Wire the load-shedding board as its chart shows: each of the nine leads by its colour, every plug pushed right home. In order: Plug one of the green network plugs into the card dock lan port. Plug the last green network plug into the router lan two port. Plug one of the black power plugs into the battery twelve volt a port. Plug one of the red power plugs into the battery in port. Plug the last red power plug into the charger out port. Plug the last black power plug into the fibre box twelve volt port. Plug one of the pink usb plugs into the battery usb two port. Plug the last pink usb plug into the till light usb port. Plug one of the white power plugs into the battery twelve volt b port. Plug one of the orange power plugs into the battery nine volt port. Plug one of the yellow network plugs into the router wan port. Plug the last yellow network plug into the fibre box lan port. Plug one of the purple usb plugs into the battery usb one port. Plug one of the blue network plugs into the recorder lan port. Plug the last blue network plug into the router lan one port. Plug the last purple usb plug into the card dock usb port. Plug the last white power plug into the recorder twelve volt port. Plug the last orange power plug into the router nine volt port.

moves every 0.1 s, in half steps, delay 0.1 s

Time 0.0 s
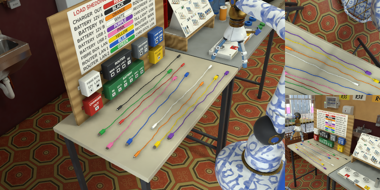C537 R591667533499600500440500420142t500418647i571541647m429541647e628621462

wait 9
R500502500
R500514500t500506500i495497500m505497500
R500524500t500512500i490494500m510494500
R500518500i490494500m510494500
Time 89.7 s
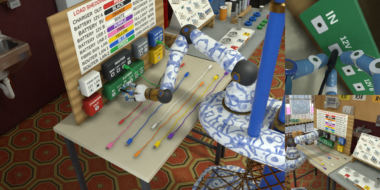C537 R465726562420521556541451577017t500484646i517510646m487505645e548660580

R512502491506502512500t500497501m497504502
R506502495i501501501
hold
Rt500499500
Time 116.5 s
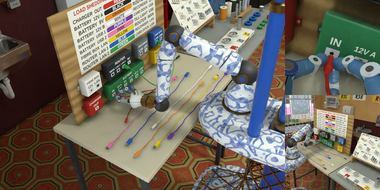C537 R456725553414510550551522583004t500484647i505505644m495504643e529644544

R494500505
R495500504
R495500504
hold
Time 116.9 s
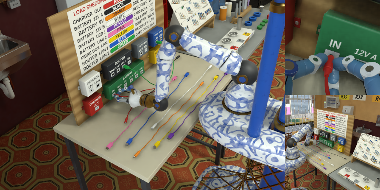C537 R455725554414510550551522583004t500484647i505505644m495504643e529644544

hold
hold
hold
hold
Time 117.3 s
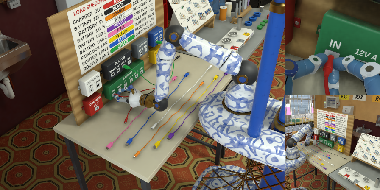C537 R455725554414510550551522583004t500484647i505505644m495504643e529644544

hold
R494502505t500520489i479486483m520488484
R490502507t500521488i478486482m521487483
R488502509
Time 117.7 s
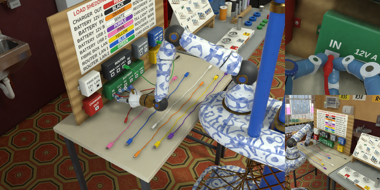C537 R454725554414510550551522583004t500484647i505505644m495504643e529644544

R486502512
R484502511
R483502512
Rt500523487
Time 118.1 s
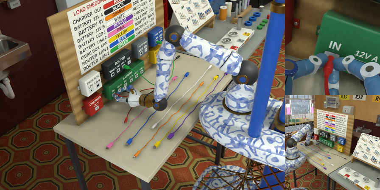C537 R454725554414510550551522583003t500484646i505505644m495504642e529644545

hold
hold
R486504512
R486506512
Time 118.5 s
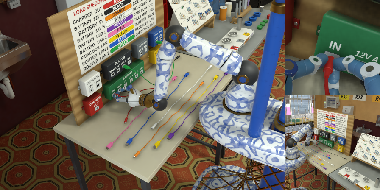C537 R454725554414510550551522584003t500484646i505505644m495504642e529644545

hold
R486506512
R487506510
R488504509
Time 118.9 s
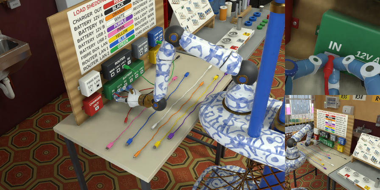C537 R453726555414510550551522583004t500484646i506505644m495504642e529645545

hold
hold
R497502500500500500500
hold
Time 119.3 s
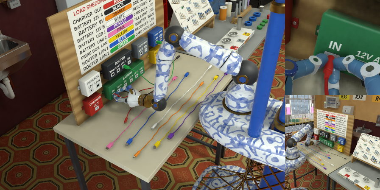C537 R453726555414510550551522583004t500484646i506505644m495504642e529645545

hold
hold
R500500500500500500500
hold
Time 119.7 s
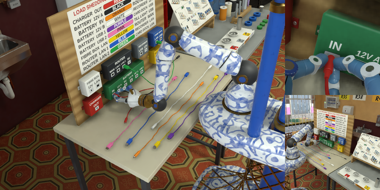C537 R453726555414509550550522584004t500484646i506505644m495504643e528645545

Ri478485481
Rm520486483
R499500502t500516492i485489488m514490489
R494502505t500505498i497497497m503497497
R491502508500500497500t500499500i503500500m497500500
R491502508t500499500i504501500m496501500
